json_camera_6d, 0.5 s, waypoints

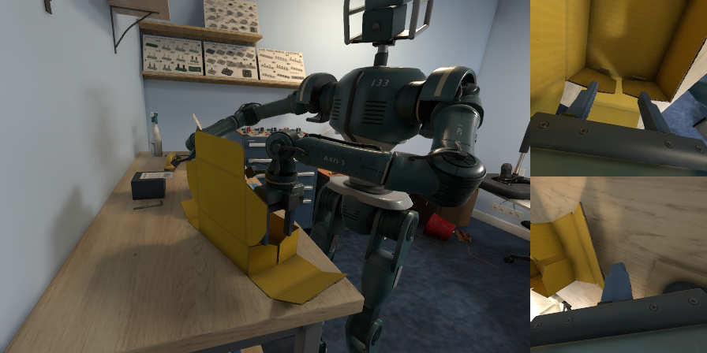R -225 70 943, 19 96 -20, -57 28 77, 0. L 26 134 597, -6 96 29, 77 -14 62, 63. Base. Camera 1267, 5 -95 -29
{"right": {"position": [-0.225, 0.070, 0.943], "rotation": [-0.797, 0.033, -0.603, -0.573, 0.278, 0.771], "gripper": 0.000}, "left": {"position": [0.026, 0.134, 0.597], "rotation": [-0.631, -0.260, 0.730, 0.773, -0.138, 0.619], "gripper": 0.063}, "base": [0.000, 0.000, 0.000]}

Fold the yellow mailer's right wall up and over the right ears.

{"right": {"position": [-0.218, 0.085, 0.935], "rotation": [-0.798, 0.035, -0.602, -0.567, 0.298, 0.768], "gripper": 0.000}, "left": {"position": [0.025, 0.150, 0.603], "rotation": [-0.630, -0.263, 0.731, 0.775, -0.155, 0.613], "gripper": 0.066}, "base": [0.000, 0.000, 0.000]}
